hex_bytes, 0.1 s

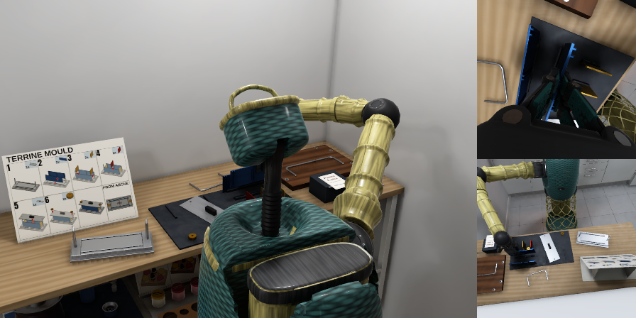R 97 946 1924, 0 100 0, 52 1 -86, 4. Base. Camera 1073, 1 43 90, 100 -1 0

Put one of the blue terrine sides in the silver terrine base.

73C8107268037FE72CFF4800800800
